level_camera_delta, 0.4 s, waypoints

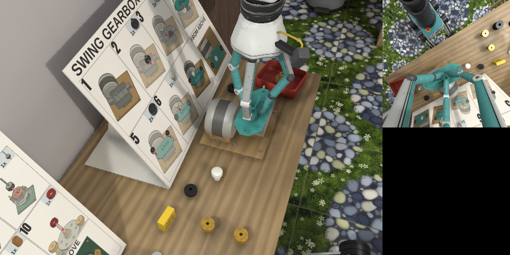R 79 523 500, 0 100 0, -99 0 -14, 10, tips 0 -11 198, 10 6 199, -10 6 199. Camera 648, -5 75 66, 100 6 0

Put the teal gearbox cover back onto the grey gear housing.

R512509549501499500490t500509497i487492494m515491494
